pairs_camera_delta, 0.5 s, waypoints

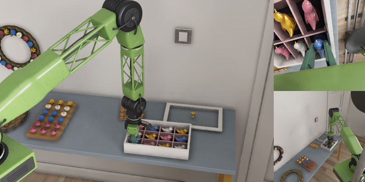R -11 257 1936, 1 83 56, -18 55 -81, 25. Base. Camera 1339, -2 -83 -56

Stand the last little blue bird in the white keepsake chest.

position x=+0 y=+17 z=+11 rotation rx=+0.1 ry=+0.1 rz=-0.1 grip=-7 | base forward=+0 left=+0 turn_left=+0.0
